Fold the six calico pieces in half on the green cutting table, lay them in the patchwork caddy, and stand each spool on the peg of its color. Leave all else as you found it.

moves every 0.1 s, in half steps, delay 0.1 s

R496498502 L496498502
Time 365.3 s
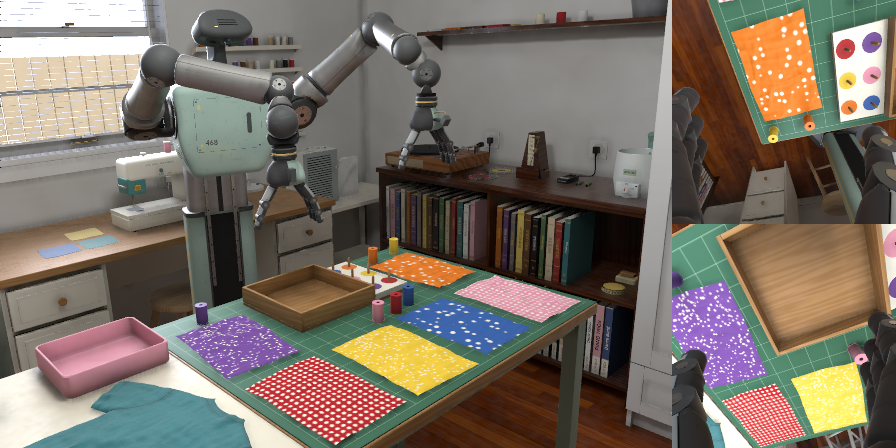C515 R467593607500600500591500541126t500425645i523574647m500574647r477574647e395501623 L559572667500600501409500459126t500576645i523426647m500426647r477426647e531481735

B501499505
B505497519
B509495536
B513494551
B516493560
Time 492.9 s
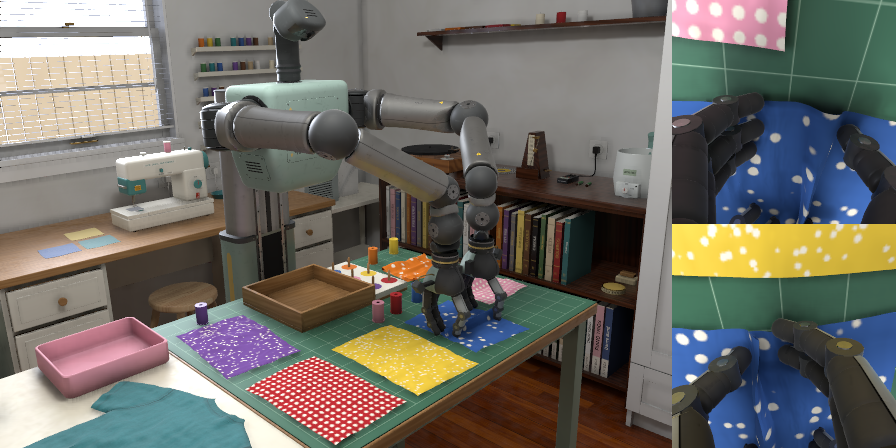C515 R555650570500600501433499574021t500464645i523500647m500502646r477527647e495537553 L580651594499600502567502426060t500554645i523477647m500476647r477470646e585543658

Rt500508499i500497498m500499499r500495499 Li500505500
Rt500508499 Li500505500r500499500
Li500505500m500501500
Rr500497500 Li500505500
Rt500506499m500499500 Li500506500
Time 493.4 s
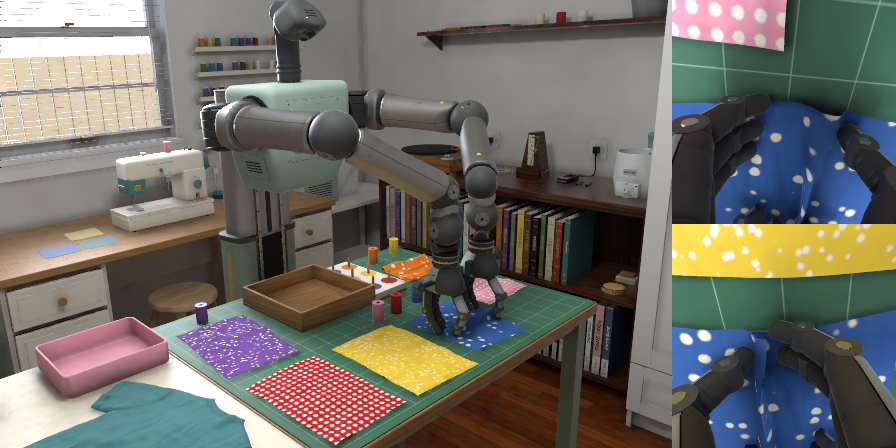C515 R556650570500600500433500574016t500467645i523497645m500501645r477523646e495537553 L580651594499600502567502426061t500554645i523480647m500476647r477470646e585543658

hold
Rt500505499m500499500r500497499 Li500507499
Rm500498500
Rt500504500 Li500507499
hold
Rt500504500
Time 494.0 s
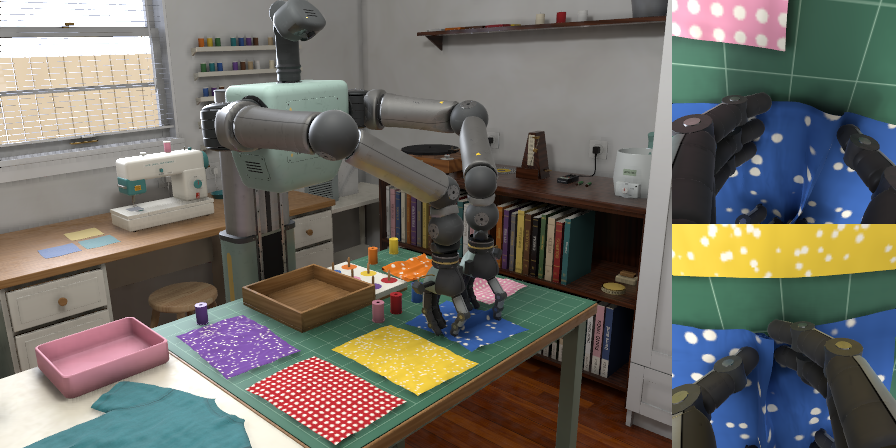C515 R556650570500600500433500574011t500470644i523497645m500499645r477519645e495537554 L580651594499600502567502426060t500554645i523481647m500476647r477470646e585543658

Rr500499500
Rt500504499m500499500 Li500507499
Lt500495500i500503499
Lt500491500i500504498m500502499r500501500
Lt500489500i500506498m500504499r500503500
Lt500491500
Rt500504500 Li500507499m500504500r500503500
Lt500494500i500505500m500504500r500505500
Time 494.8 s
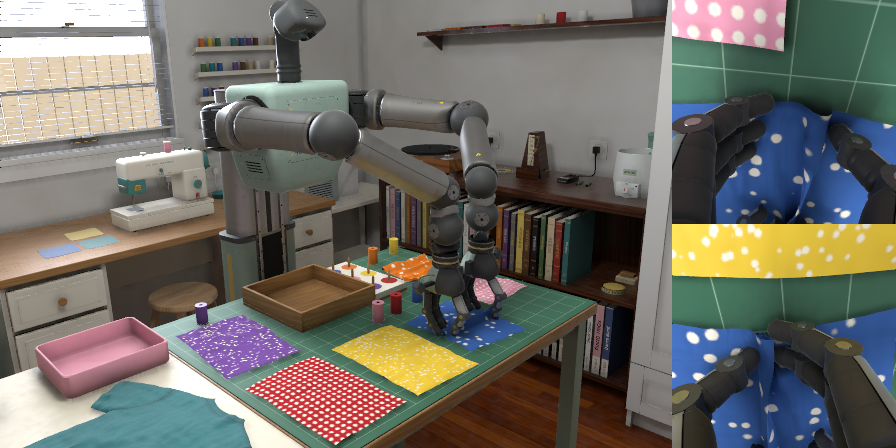C515 R556650570500600500433500574009t500471644i523497645m500498645r477519645e495537554 L580651594499600502567502426048t500545645i523486646m500479646r477469646e585543658

Lt500495500i500504500m500504500r500506500
Rr500499500 Lt500495500i500503500m500504500r500507500
Rm500499500 Lt500495500i500503500m500505500r500508500
Lt500495500i500503500
R495502505t500507498i500498499m500498499r500498500 L500502500498500500500t500492499i500505499m500505499r500511499
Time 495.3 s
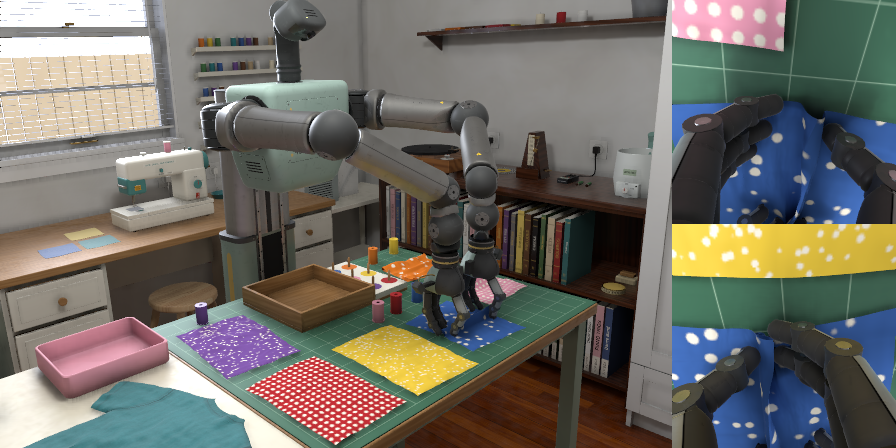C515 R556650570500600500433500574009t500471644i523497645m500498645r477518645e495537554 L580651594499600501567502426037t500539645i523491646m500485646r477470647e585543658

R495496505504500500500m500498499r500498500 L500498498t500492499i500505499m500505499r500512498
R496494504t500507498m500498499r500498500 L498494498498500500500t500492499i500505499m500505499r500511498
R498494500502500498500t500505500r500498500 Lt500493499i500505499m500505499r500508499
R498496502t500503500r500498500 Lt500494499i500505499m500505499r500506499
Rt500503500m500499500r500498500 Lt500501501i500497502m500497501r500498501
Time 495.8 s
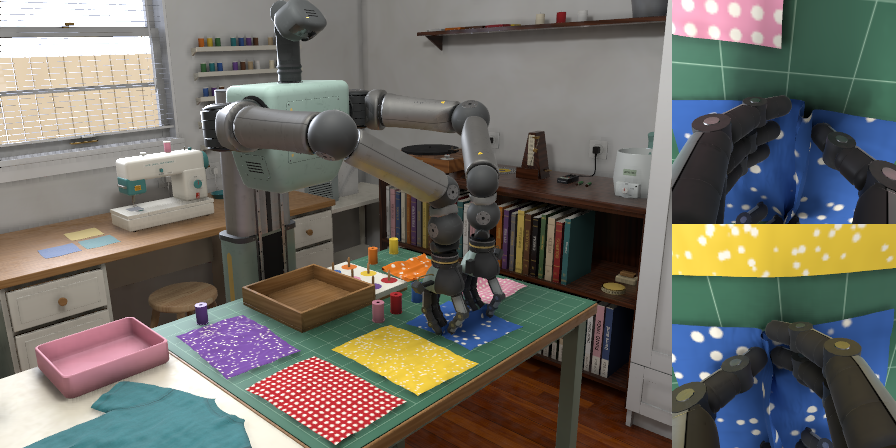C515 R555650570500600502433499574001t500478643i523496644m500496644r477516645e494537552 L580651594498600500567502426021t500530644i523498645m500491645r477483645e586543659

Rt500503499r500498500 Lt500499501i500499502m500499502r500499501
Lt500498502i500501502m500501502r500502502
Rr500498500 Lt500497501r500503501
R498498500 Lt500496500i500503500m500505500r500504500
Lt500495500m500505500r500506500
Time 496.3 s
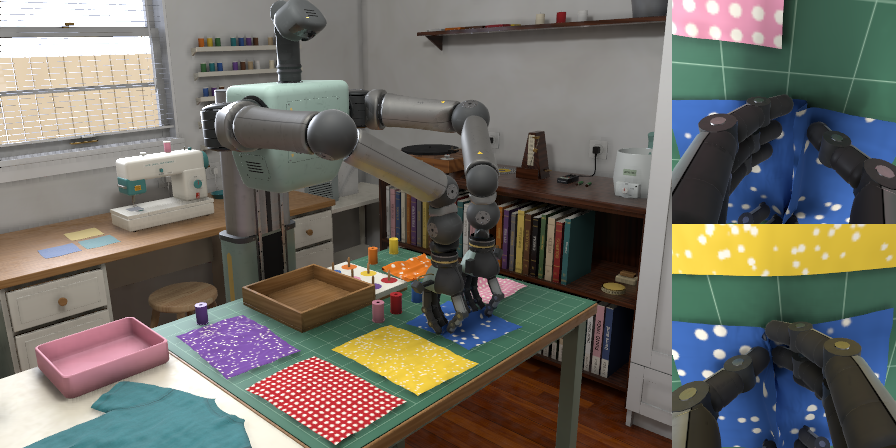C515 R555650570501600502433499574000t500479643i523496644m500497645r477513645e494537552 L580651594498600500567501426017t500527645i523499647m500493647r477486647e586543659

Rt500503500 Lt500495500m500505500
Lt500495500m500505500r500505500
Lt500495500m500505500r500506500
Rt500503499 Lt500495500r500506500
Rr500499500 Lt500495500r500506500
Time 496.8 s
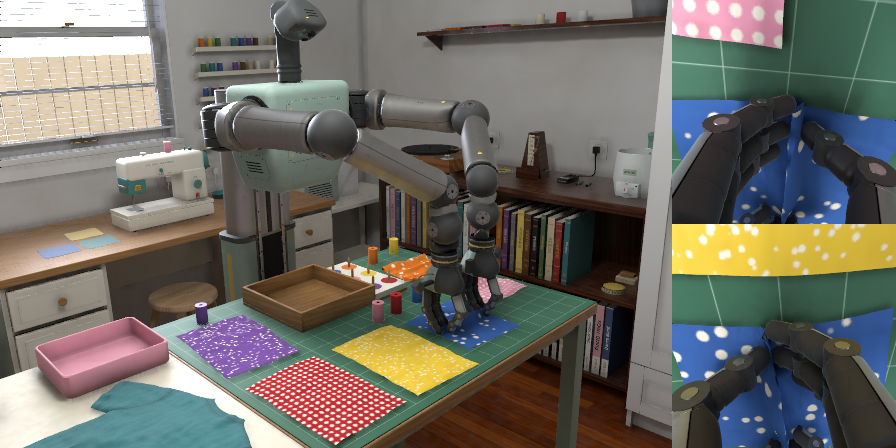C515 R555649570501600502433499574000t500480643i523496644m500497645r477513645e494537552 L580651594498600500567501426006t500522645i523500646m500498648r477493647e586543659

Lt500494500r500506500
Lt500494500m500502499
Lt500494500
Lt500494499
Lt500493499
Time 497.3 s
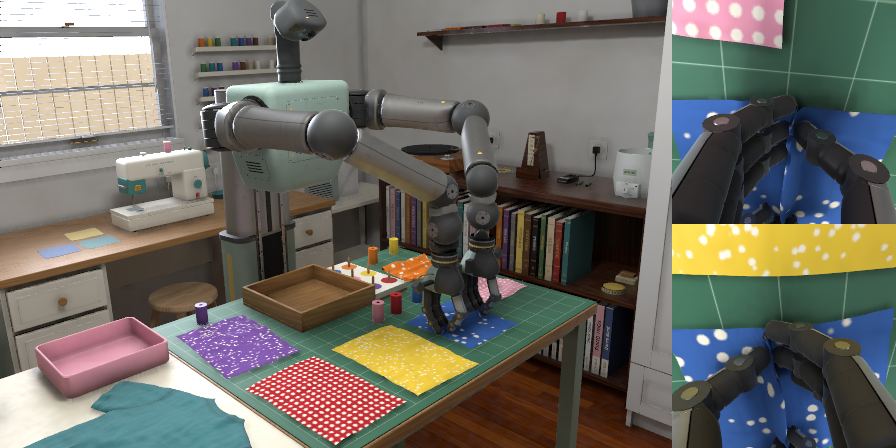C515 R555649570501600502433499574000t500480643i523496644m500498646r477512645e494537552 L580651594498600500567501426000t500515646i523500646m500498648r477499647e586543659

Lt500493499
R498500502 Lt500497499m500503498r500502499
R498504500500500502500 L498502500502500500500t500493497i500503499m500506497r500504498
R498506500500500504500 L498506500504500500500t500490495i500505498m500508496r500506497
Lt500489495m500509496
L498504502
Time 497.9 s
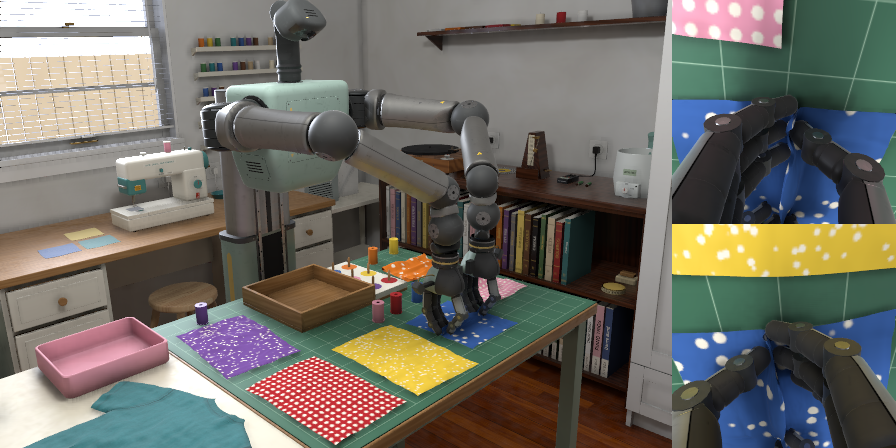C515 R556650571499600502433498574000t500480643i523496644m500497645r477512645e495537553 L580651594498600502567502426000t500513645i523503645m500496648r477501646e585543657

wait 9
R498498500 L498502502
R496496502 L498498502
R496492502500498498500 L498494502498498500500
R496486502 L498488500496498500500
R496480502500498496500 L498480500496498500500
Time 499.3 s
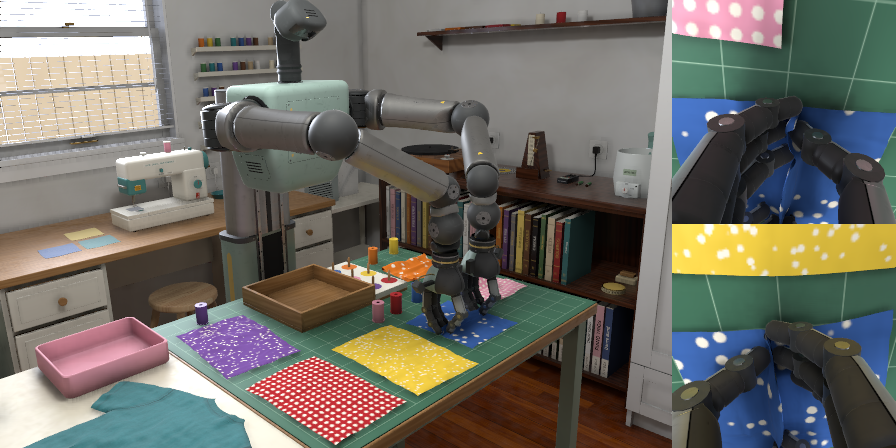C515 R555649571500600502432498574000t500480643i523496644m500498645r477512645e494536553 L580650593498600500568502426000t500513645i523504645m500496648r477504645e586543659

R496476502501498494500 L498476498496498500500
R498474500 L500474498496498500500
R500472498500500496500 L502472496496500498500
R504468496497502494500 L505468491494500497500
R507464493497502494500 L507464491494502497500
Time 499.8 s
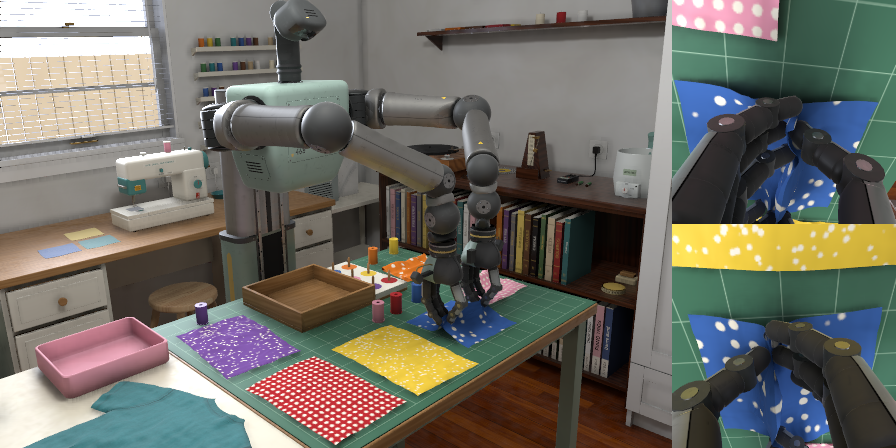C515 R556642570504600502432502573000t500480643i523496644m500498645r477512645e491532550 L581643592499600496568498427000t500513645i523504645m500496648r477504645e588539662

R511460487495502495500 L511462489494502497500
R512460484495502495500 L514458484494502497500
R514462484495502495500 L512460482496502496500
R514462484495502495500 L514460482496500496500
R514464484495500495500 L514464482494500497500
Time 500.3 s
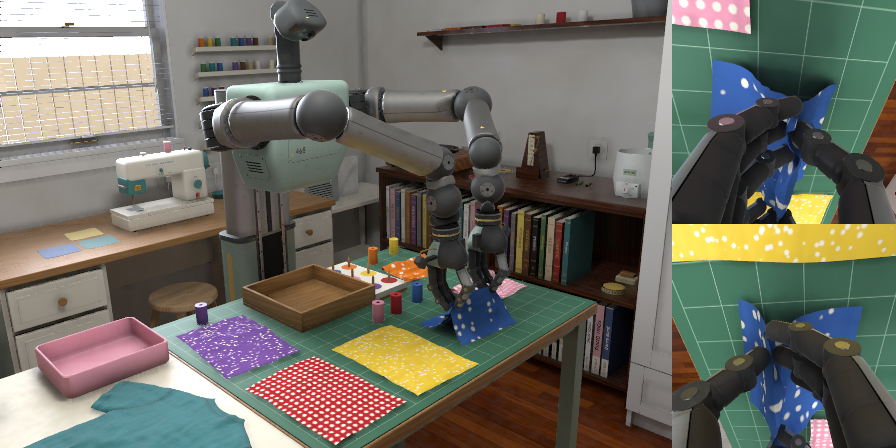C515 R560632566509600498434508574000t500480643i523496644m500498645r477512645e489526549 L585633588502600491567492426000t500513645i523504645m500496648r477504645e588534663

R514464482493500495500 L514466484493500495500
R514466482493500495500 L514466484493500495500
R514468482495500495500 L514466484493500495500
R514472482495500495500 L514470484495498495500
R512476486496500496500 L512474484495498495500
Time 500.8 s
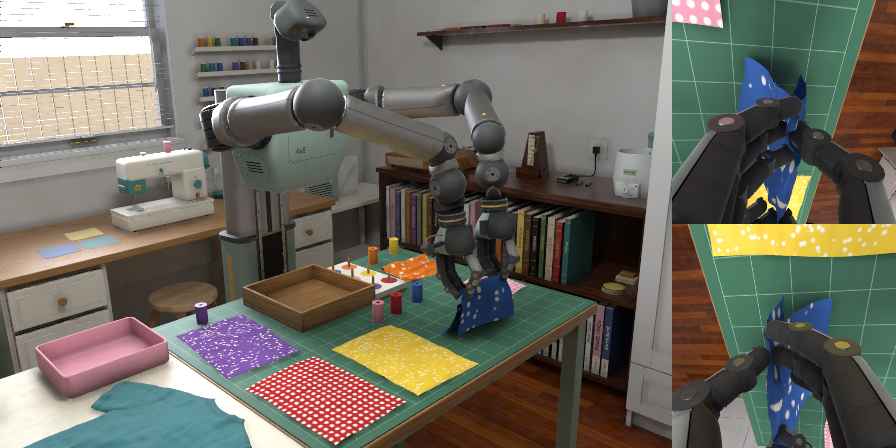C515 R565623561515599492434515574000t500480643i523496644m500498645r477512645e488521549 L589624582507599485567484427000t500513645i523504645m500496648r477504645e588529664

R509480489496500498500 L509482489
R505486493498502498500 L507488493498500498500
R502492498498502498500 L502492498
L498496500
hold
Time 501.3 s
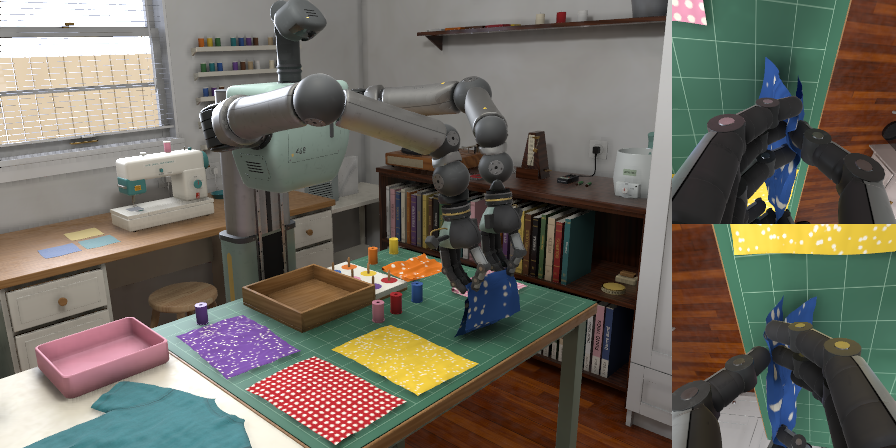C515 R566620559515598490435518574000t500480643i523496644m500498645r477512645e489519550 L591621581508598484567483428000t500513645i523504645m500496648r477504645e588528663

hold
hold
hold
R498500502
hold
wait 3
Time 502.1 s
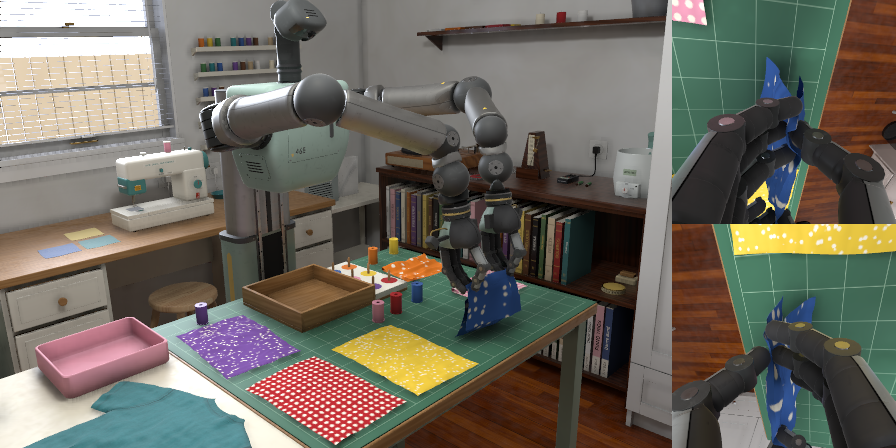C515 R566621559515598490435517574000t500480643i523496644m500498645r477512645e489520550 L591622581508598484567483428000t500513645i523504645m500496648r477504645e588528663

hold
hold
hold
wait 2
R496502502e504502504 L496502502
R495508505502498502500e504502504 L495506505502500502500
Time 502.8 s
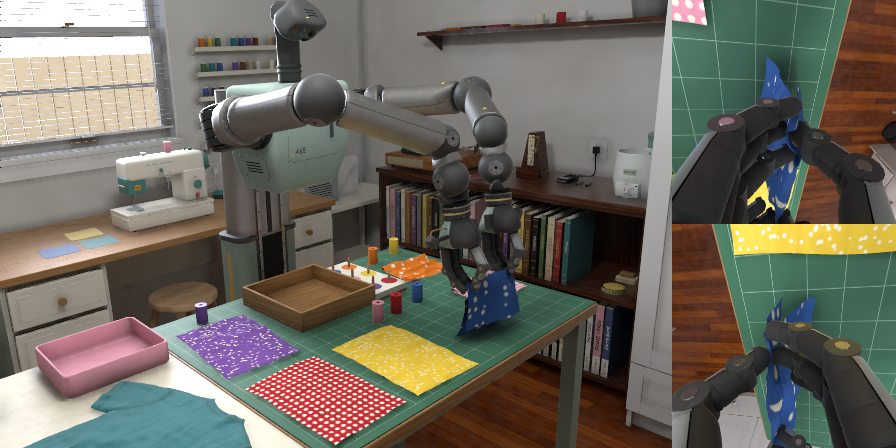C515 R566621559515598490435517574000t500480643i523496644m500498645r477512645e489519550 L591622581508598484567483428000t500513645i523504645m500496648r477504645e588528663

R493512509504498502500 L493512507
R489516509504500504500 L489516509504500502500
R485520512 L488520514504500504500
R486520514502500504500 L486520516504500504500
R484520516504500504500 L484520518502500504500
